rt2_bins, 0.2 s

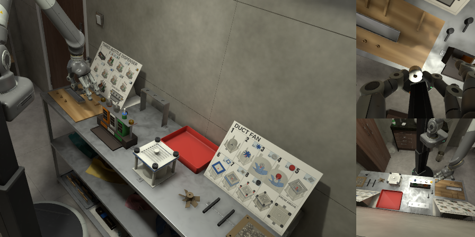R 490 -129 173, 1 0 -100, -35 -94 0, 25, tips 0 -26 175, 30 94 176, 0 22 178, -30 95 176. Base. Camera -779 -708 978, 82 2 -57, 11 -99 13

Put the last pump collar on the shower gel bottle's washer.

0 116 106 149 130 127 181 237 128 128 128 128 128 128 128 128 128 128 128 128 128 128 128
